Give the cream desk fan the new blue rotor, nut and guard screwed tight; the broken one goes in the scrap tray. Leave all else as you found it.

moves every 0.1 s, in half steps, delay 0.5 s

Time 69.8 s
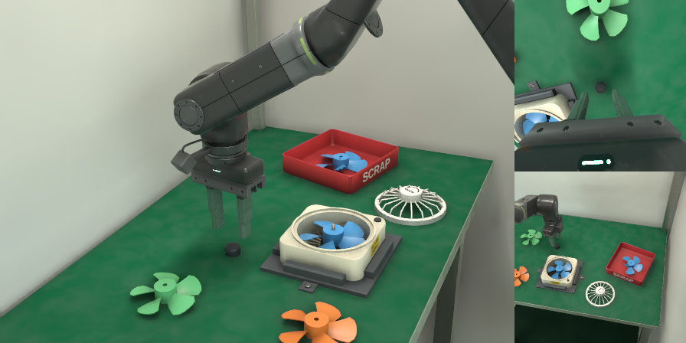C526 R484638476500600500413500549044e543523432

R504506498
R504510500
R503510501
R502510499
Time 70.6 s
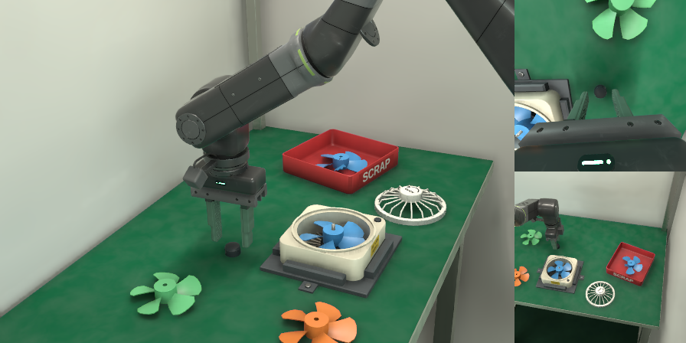C526 R484642476499600500409499541044e542524432

R502508499
R502504499
hold
hold
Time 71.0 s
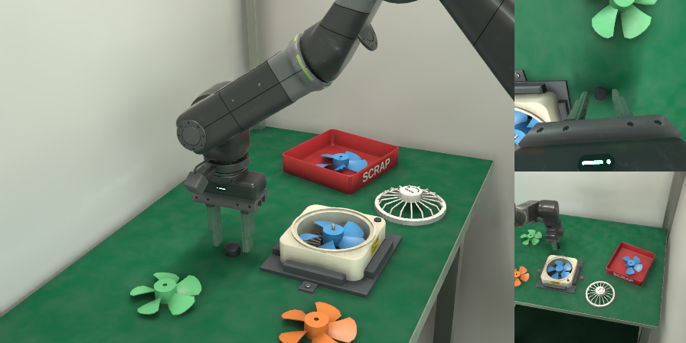C526 R484644476499600500409499541044e541525433

R502498499500500500460
R502498499500500500460
R500498500500500500460
hold
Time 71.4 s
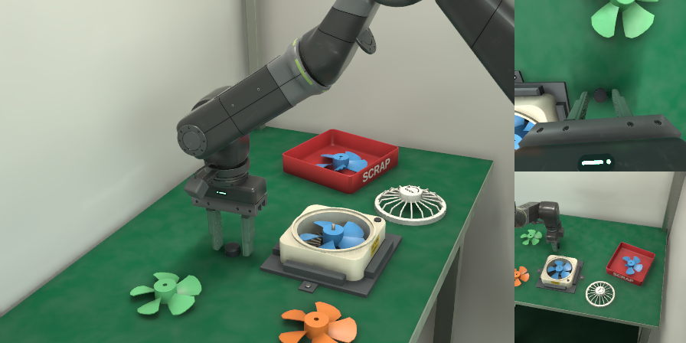C526 R484645476499600500409499541044e540526433

R502500499500500500474
hold
hold
hold
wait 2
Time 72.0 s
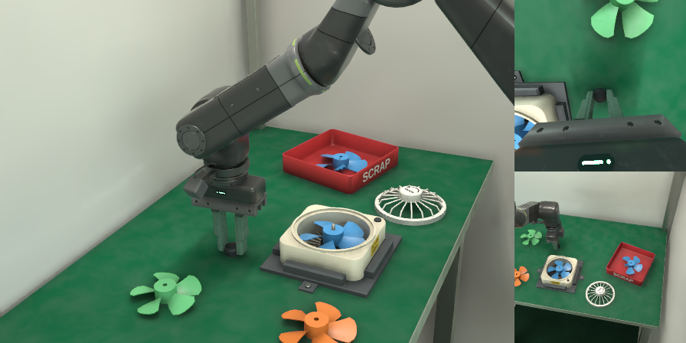C526 R484645476499600500409499541023e540526433

R502480499500492500500
R504458500500482500500
R509434500500466500500
R519422497500448500500
R545430494500438500500
R573448493500436500500
R590470490500436500500
R596488489500434500500
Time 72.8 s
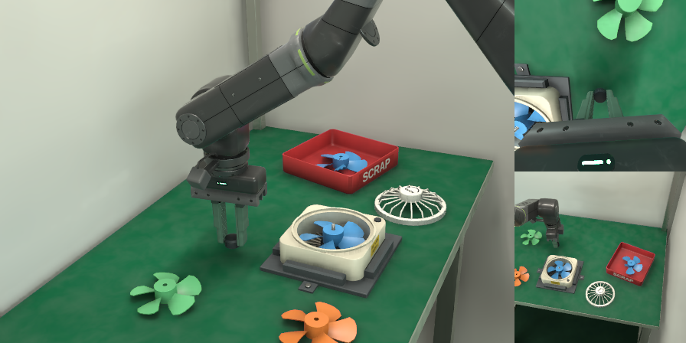C526 R485637476500600500404500527023e544521432

R598498488502434499500
R596502489502436499500
R586504490499442498500
R570508492499452498500
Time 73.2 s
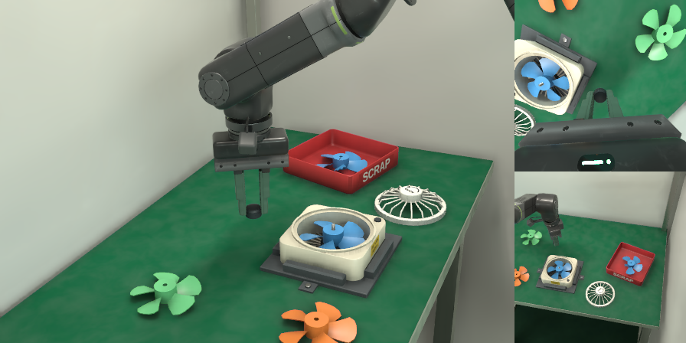C526 R501626474499600500403499474023e556509429

R545514494500468500500
R523516497500484500500
R508510498500494500500
hold
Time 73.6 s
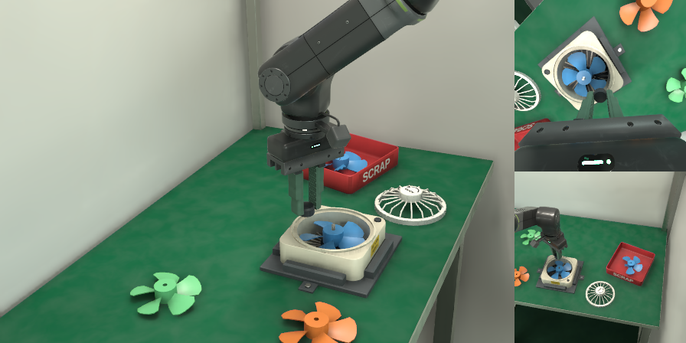C526 R521627472500600500424499434023e566502427

R502498499
hold
R502500499
R500506500
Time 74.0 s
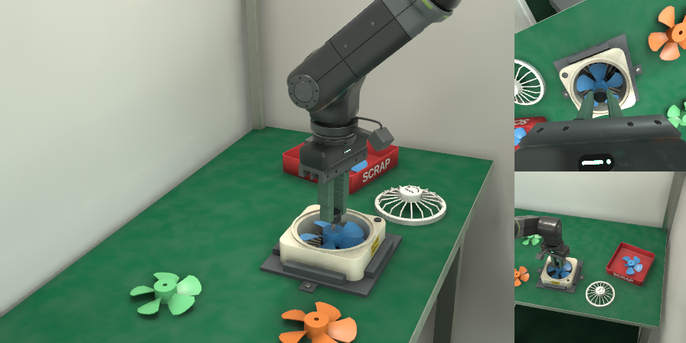C526 R525629471500600500433499426023e568501428

R500514500
R502516499
R502514499500506500500
R501506497500546500500
R502502499500588500500
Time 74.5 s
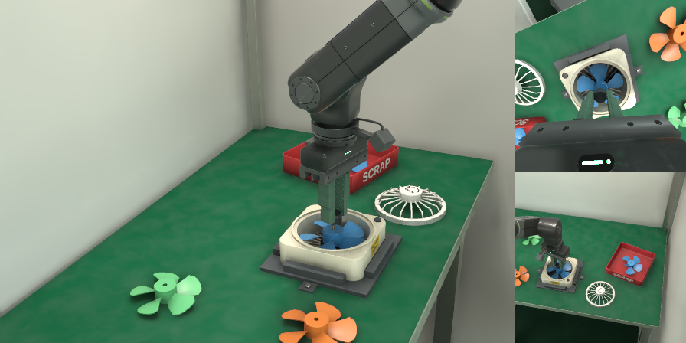C526 R525630471499600500433499426023e568501428

R502502499500608500500
R502502499500612500500
R501502497500612500500
R501502497499614498500
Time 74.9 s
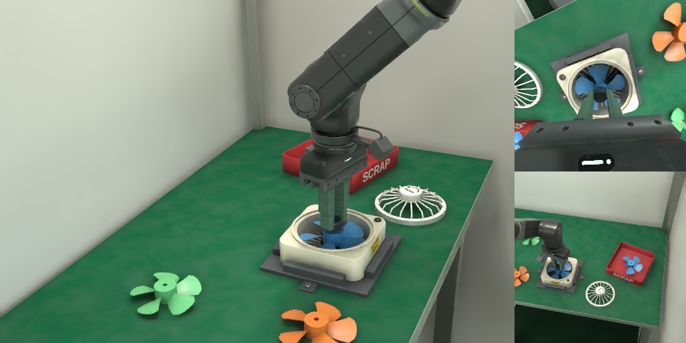C526 R525632471499600500423499436023e566502429

R501502497500614500500
R500502500500612500500
R500502500498612501500
R500502500498614501500
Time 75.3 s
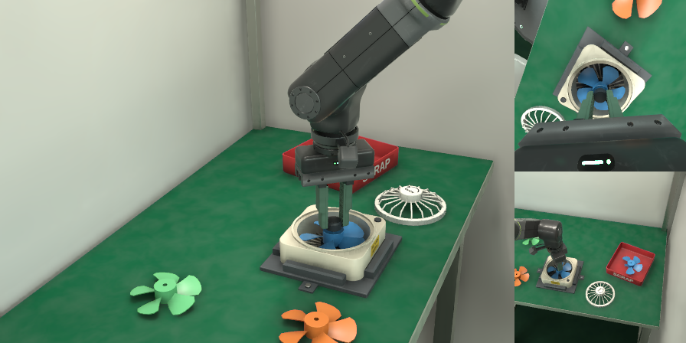C526 R525632471499600500400499502023e566502429

R500502500498614501500
R500502500500612500500
R500502500498612501500
R500502500499614503500
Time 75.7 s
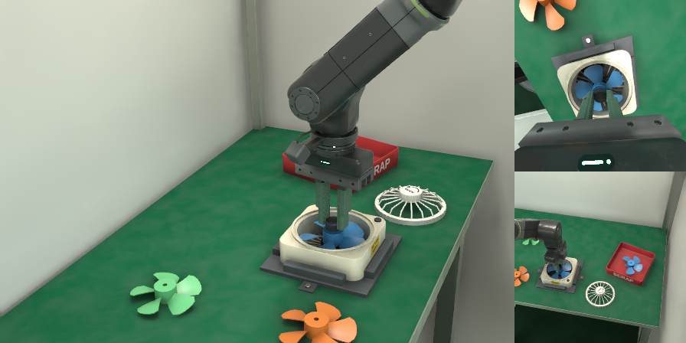C526 R525633471500600501435499576023e566503429

R502502499500614500500
R502502499500612500500
R502502499499612503500
R502502499501612502500
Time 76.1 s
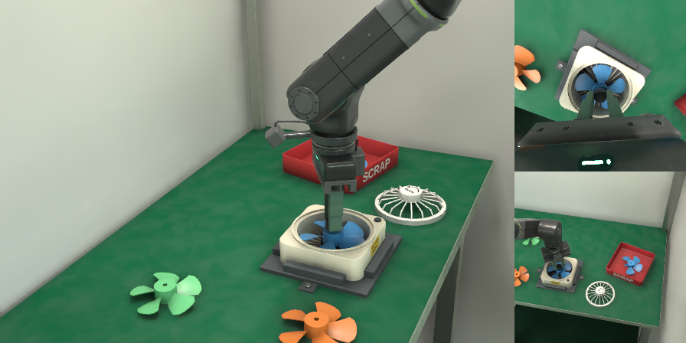C526 R525633471500600500523500597023e566503429

R502502499500614500500
R502502499498614501500
R502502499501612502500
R502502499500612500500
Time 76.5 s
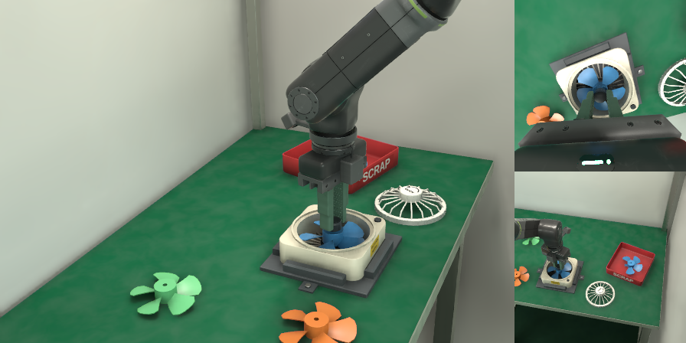C526 R525633472500600500582500557023e566503429

R502502499500614500500
R502502499501614502500
R502502499501612502500
R502500499501612502500
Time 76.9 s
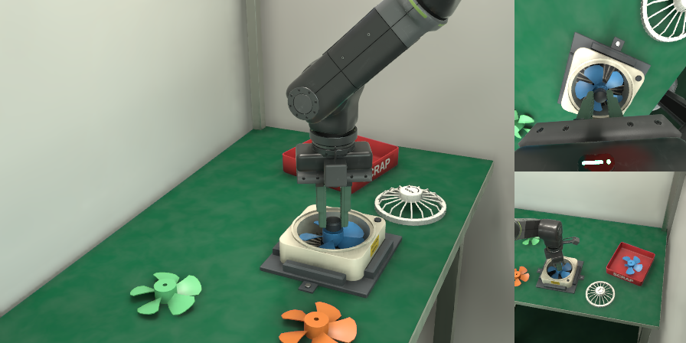C526 R525633472500600500597500477023e566503429

R502500499501612502500
R502500499501606502500
R502500499500566500500
R502500499500524500500
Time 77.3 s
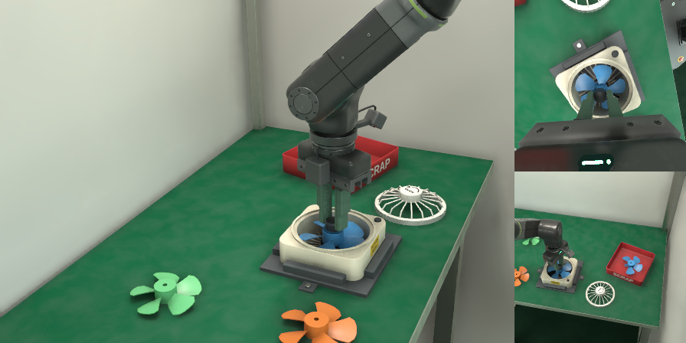C526 R525633472500600500539500408023e566503429

hold
hold
R502500499500500500511
hold
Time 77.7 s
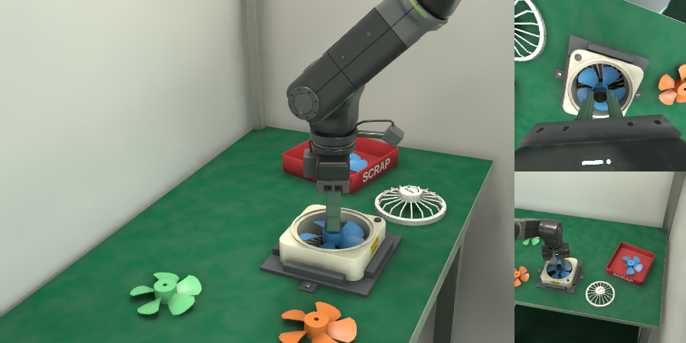C526 R525633471500600500473500404023e566503429

hold
hold
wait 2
R501498497501492502500
R501498497501452502500
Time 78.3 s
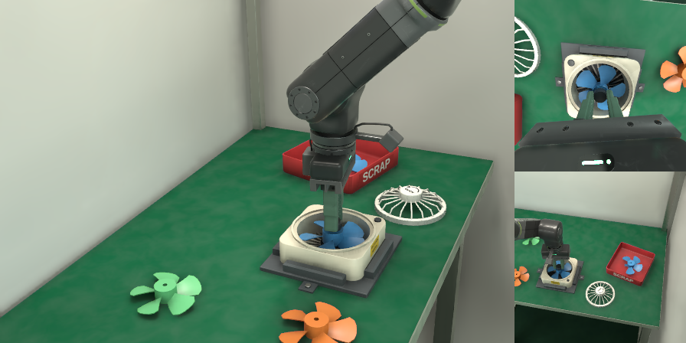C526 R525633471500600500468500405023e566503429

R502500499502412499500
R502500499502392499500
R502498499500388500500
R502498499500388500500
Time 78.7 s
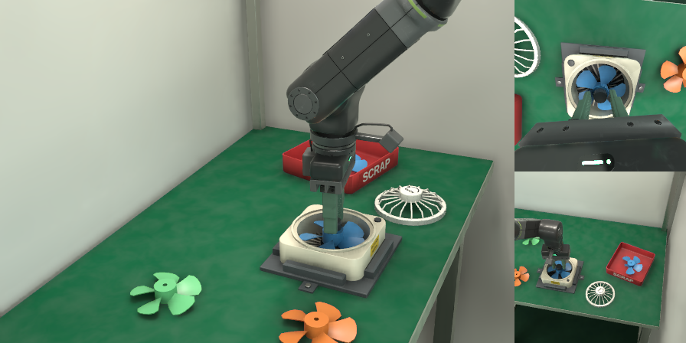C526 R525633471500600500469500405034e566503429

R500498500500390500500
R500500500500390500500
R502500499500388500500
R502498499500388500500
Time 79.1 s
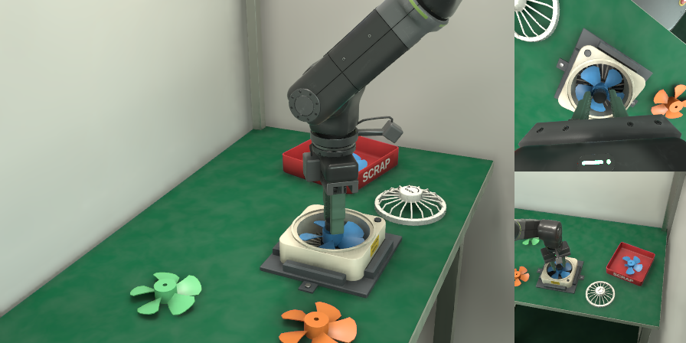C526 R525633471500600500543500410034e566503429

R502498499500388500500
R502498499500388500500
R502500499502388499500
R502498499502388499500
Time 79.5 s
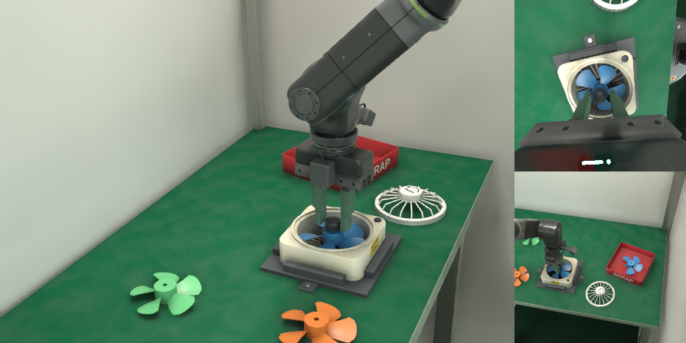C526 R525633471500600500596500471034e566503429

R502498499500388500500
R502498499500390500500
R502500499500390500500
R501500497500388500500
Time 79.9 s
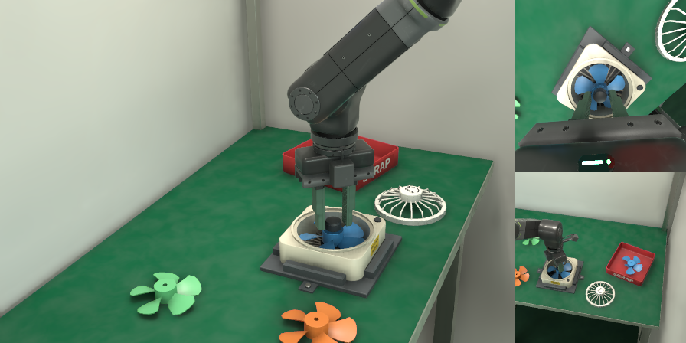C526 R525633471500600500591500542034e566503429

R500498500500388500500
R500498500500388500500
R502500499502388499500
R502500499502388499500
